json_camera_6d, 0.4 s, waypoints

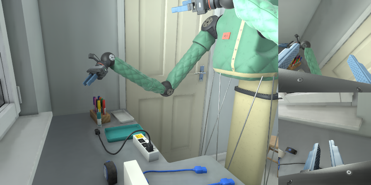R -274 -50 969, -44 70 -57, -81 -3 59, 22. L 183 -384 820, -80 -9 59, 54 -54 65, 110. Camera 503, 0 -96 -26
{"right": {"position": [-0.274, -0.050, 0.969], "rotation": [-0.394, -0.716, -0.576, -0.808, -0.029, 0.589], "gripper": 0.022}, "left": {"position": [0.183, -0.384, 0.820], "rotation": [-0.260, -0.835, -0.485, 0.536, -0.543, 0.647], "gripper": 0.110}}

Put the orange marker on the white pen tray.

{"right": {"position": [-0.269, -0.044, 1.128], "rotation": [-0.664, -0.448, -0.599, -0.606, -0.146, 0.782], "gripper": 0.022}, "left": {"position": [0.182, -0.385, 0.821], "rotation": [-0.259, -0.836, -0.484, 0.536, -0.541, 0.648], "gripper": 0.110}}
